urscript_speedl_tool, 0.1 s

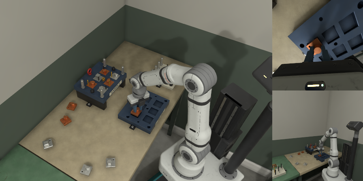R 50 1069 833, 0 100 0, 86 0 50, 23. Base. Camera 1142, 3 74 67, 100 -4 0

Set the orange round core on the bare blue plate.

speedl(in_tool([-0.003, 0.004, 0.027, -0.02, 0.04, 0.04]), a=5)
rq_move(253)
set_base([0.000, 0.000, 0.00])
